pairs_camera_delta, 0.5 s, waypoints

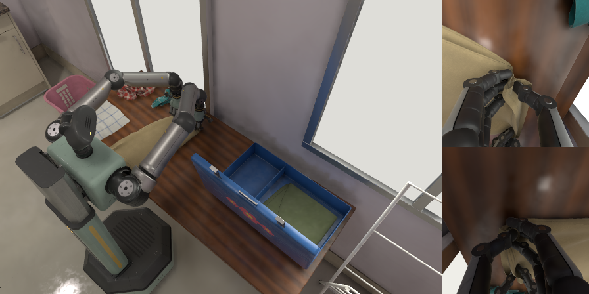R -127 -118 1862, -8 59 80, -60 61 -52, 1, tips 0 -4 142, 23 -6 143, 0 14 147, -23 -5 144. L -237 -189 1928, 1 63 78, 64 -60 48, 4, tips 0 3 143, 23 -15 145, 0 -19 146, -23 -9 146. Base. Camera 1452, 0 -60 -80

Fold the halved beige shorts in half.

R: position x=-3 y=-3 z=-10 rotation rx=+1.4 ry=+1.8 rz=-0.3 grip=-1 thumb thumb_x=+0 thumb_y=+10 thumb_z=-5 index index_x=+0 index_y=+0 index_z=+0 middle middle_x=+0 middle_y=-10 middle_z=-4 ring ring_x=+0 ring_y=-2 ring_z=-2 | L: position x=-3 y=-3 z=-8 rotation rx=+0.8 ry=+0.8 rz=-1.1 grip=-4 thumb thumb_x=+0 thumb_y=-15 thumb_z=-10 index index_x=+0 index_y=+5 index_z=-2 middle middle_x=+0 middle_y=+10 middle_z=-3 ring ring_x=+0 ring_y=+12 ring_z=-5 | base forward=+0 left=+0 turn_left=+0.0
